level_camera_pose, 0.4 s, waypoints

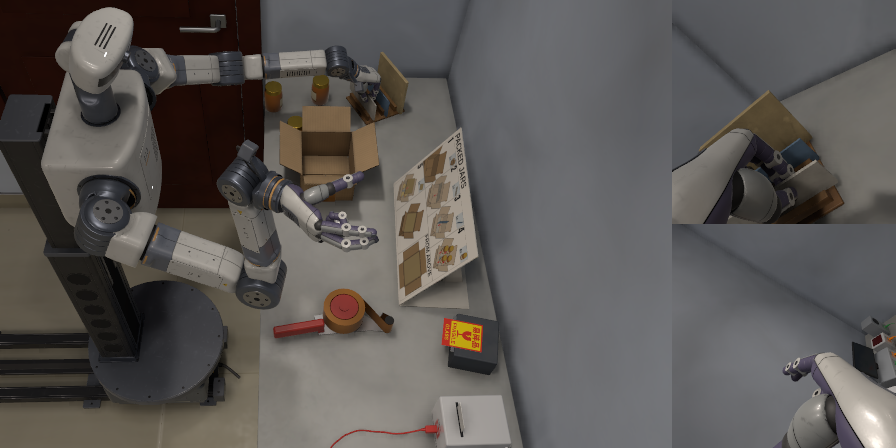R 103 852 642, 98 -16 14, 15 5 -99, 96, tips 15 -12 123, 24 105 124, 6 106 125, -10 40 66, -22 39 60. L 205 1466 1541, 9 99 5, -87 10 -48, 0, tips 15 -38 124, 24 -52 126, 6 -52 125, -10 -40 62, -21 -40 56. Base. Camera 1550, 6 81 58, 100 -7 0
R526713411598484514515505401096t500500500i500500500m500500500r500500500l500500500 L551867635509599505413510452000t500500500i500500500m500500500r500500500l500500500 B500500500

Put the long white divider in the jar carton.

Ri499500500 L549853630510599506413512453000t501488496i498506498m500504498r500499496l500499497
